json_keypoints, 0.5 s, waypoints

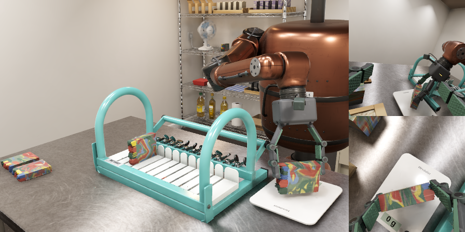R 623 221 92, 22 25 -94, 75 -66 0, 104. L 505 418 261, 84 -54 -7, -54 -84 4, 138. Camera 1425 542 503, -70 -65 -30, -67 74 -3
{"right": {"points": [596.2, 191.0, 204.9, 576.3, 261.9, 91.8, 669.1, 179.9, 91.8]}, "left": {"points": [404.5, 483.1, 269.8, 462.8, 351.9, 264.2, 547.6, 485.0, 257.8]}}

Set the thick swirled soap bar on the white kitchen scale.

{"right": {"points": [595.9, 190.0, 196.3, 578.1, 259.1, 83.1, 666.7, 180.9, 83.1]}, "left": {"points": [404.3, 483.1, 269.9, 462.6, 351.9, 264.3, 547.5, 485.0, 258.0]}}
